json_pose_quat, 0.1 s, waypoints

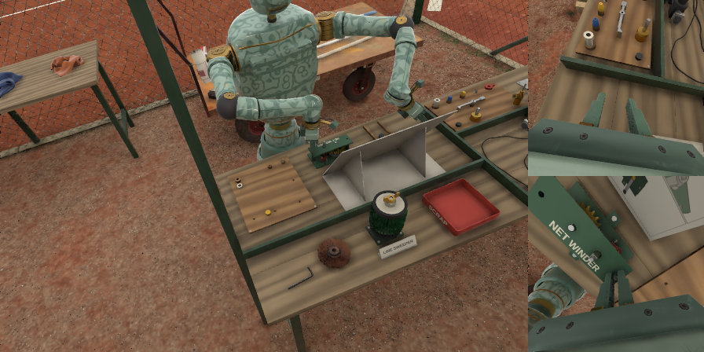R 456 -38 69, 0 0 -100, 87 -50 0, 8. L 526 417 75, 4 63 -77, 100 -7 -1, 37. Base. Camera 1354 -483 1025, -66 16 -73, 39 91 -15
{"right": {"position": [0.456, -0.038, 0.069], "rotation": [0.001, -0.865, -0.502, -0.001], "gripper": 0.008}, "left": {"position": [0.526, 0.417, 0.075], "rotation": [0.231, -0.690, -0.640, -0.245], "gripper": 0.037}, "base": [0.000, 0.000, 0.000]}

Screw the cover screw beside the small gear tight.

{"right": {"position": [0.456, -0.038, 0.070], "rotation": [0.001, -0.983, -0.184, 0.000], "gripper": 0.000}, "left": {"position": [0.525, 0.417, 0.075]}}
